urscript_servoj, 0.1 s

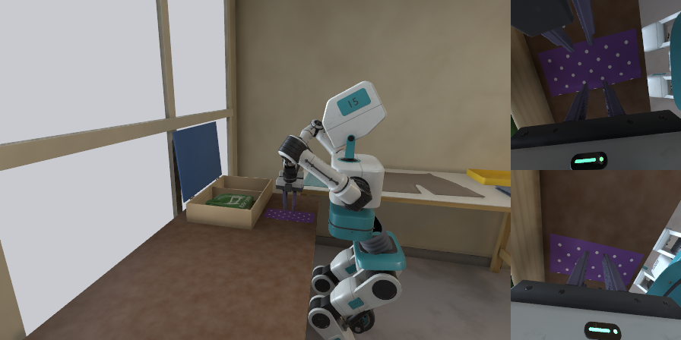R joints 134 35 -125 125 -60 60 157, 344 -107 60, 0 13 -99, -100 -8 -1, 32. L joints 129 16 -115 116 -58 57 170, 333 -5 60, 0 -15 -99, -100 7 -1, 32. Torso joints 205. Base. Camera 173 1303 631, 24 -93 -27, -97 -25 0
servoj([2.3468, 0.6056, -2.1762, 2.1780, -1.0399, 1.0396, 2.7475]) # right
rq_move(192) # right
servoj([2.2471, 0.2751, -2.0030, 2.0227, -1.0146, 0.9914, 2.9692]) # left
rq_move(192) # left
set_torso([0.205])
set_base([0.000, 0.000, 0.0000])

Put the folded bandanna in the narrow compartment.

servoj([2.3609, 0.5967, -2.1901, 2.2003, -1.0403, 1.0169, 2.8336]) # right
rq_move(186) # right
servoj([2.2729, 0.2362, -2.0448, 1.9901, -0.9748, 0.9629, 3.0098]) # left
rq_move(186) # left
set_torso([0.203])
set_base([0.000, 0.000, 0.0002])
